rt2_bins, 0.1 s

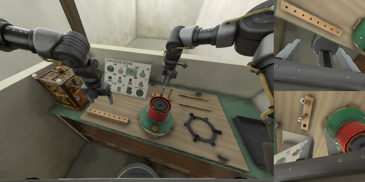R 605 -194 252, 0 0 -100, -98 -21 0, 30. L 441 189 260, 0 0 -100, -8 -100 0, 97. Base. Head 0 45. Camera 132 -1 653, 70 0 -71, 0 -100 0

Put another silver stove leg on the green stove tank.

0 132 126 124 128 128 163 185 128 128 128 128 128 128 31 128 128 128 128 128
